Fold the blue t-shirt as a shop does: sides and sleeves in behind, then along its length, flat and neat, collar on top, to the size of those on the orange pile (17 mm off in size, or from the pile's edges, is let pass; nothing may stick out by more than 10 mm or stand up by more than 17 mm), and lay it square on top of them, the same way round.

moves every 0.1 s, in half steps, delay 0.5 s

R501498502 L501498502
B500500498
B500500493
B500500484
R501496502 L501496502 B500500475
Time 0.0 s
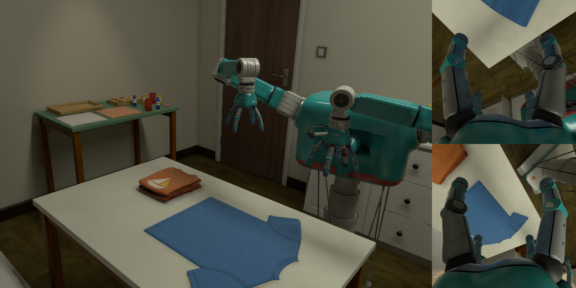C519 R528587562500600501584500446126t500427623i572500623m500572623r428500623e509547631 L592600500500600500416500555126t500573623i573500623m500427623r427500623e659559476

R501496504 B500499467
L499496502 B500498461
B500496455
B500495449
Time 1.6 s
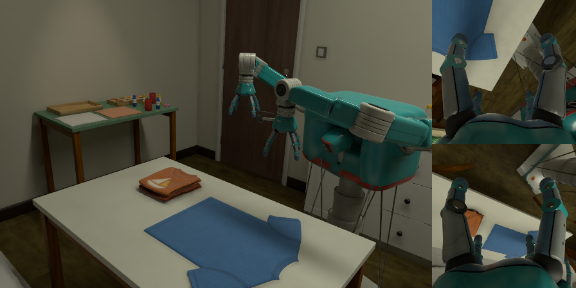C519 R533587621500600500545500411126t500427623i572500623m500572623r428500623e549548687 L557600535500600500455500589126t500573623i573500623m500427623r427500623e606559478

B505464439
B505462445
B505459451
B504457455
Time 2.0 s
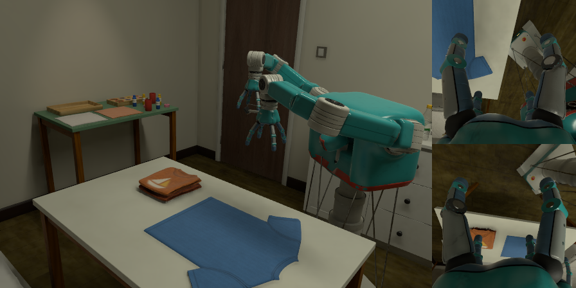C519 R546587646500600500521500402126t500427623i572500623m500572623r428500623e578548706 L547600557500600500480500598126t500573623i573500623m500427623r427500623e580559490

B503455461
R500498500 B502452468
B502450473
B501449476
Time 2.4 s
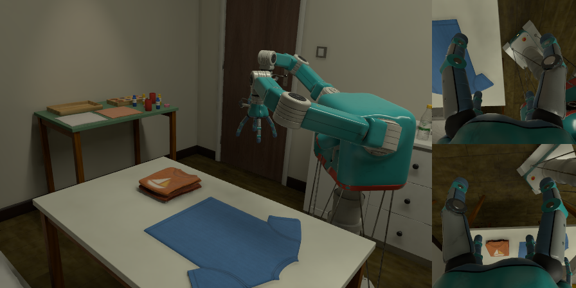C519 R561587665501600500497500400126t500427623i572500623m500572623r428500623e607548716 L541600579500600500503500600126t500573623i573500623m500427623r427500623e557559506

B501447484
B500446488
B499445496
B499444501
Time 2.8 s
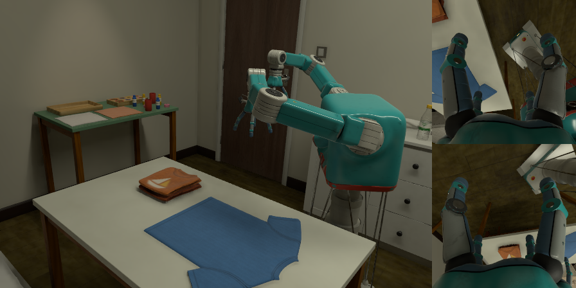C519 R574587677501600500481500402126t500427623i572500623m500572623r428500623e629548719 L539600594500600500520500598126t500573623i573500623m500427623r427500623e542559521

R501496498
B506443506
B518443507
L496500501 B532444515
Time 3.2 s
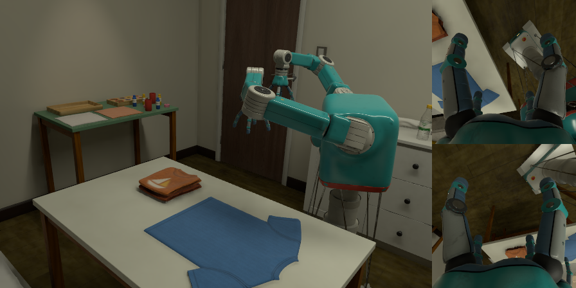C519 R580587682501600500472500404126t500427623i572500623m500572623r428500623e642548719 L539600603500600500529500596126t500573623i573500623m500427623r427500623e535559531

B542446520
L494500498 B550447521
B555448521
B554449522
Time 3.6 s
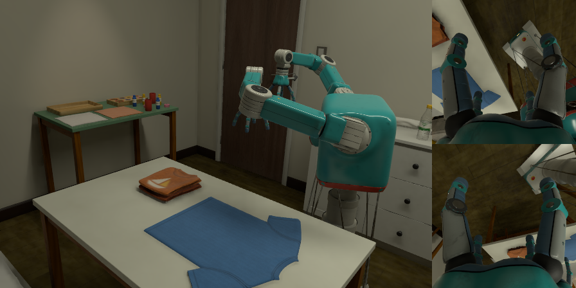C519 R581586684500600500469500405126t500427623i572500623m500572623r428500623e643548719 L538600606500600500531500595126t500573623i573500623m500427623r427500623e532559534

B551449522
R503496497 B544450523
B532450523
B519451523
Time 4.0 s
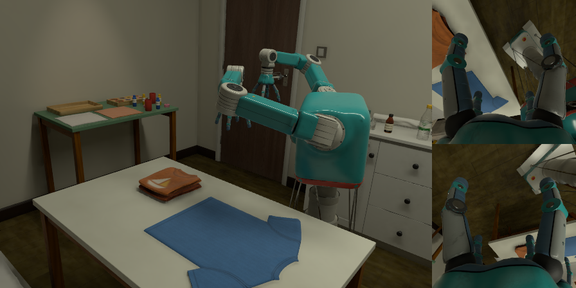C519 R561587691501600500469500405126t500427623i572500623m500572623r428500623e626548725 L517600613500600500532500595126t500573623i573500623m500427623r427500623e513559541

B507451525
B500451530
B497452526
B497454518
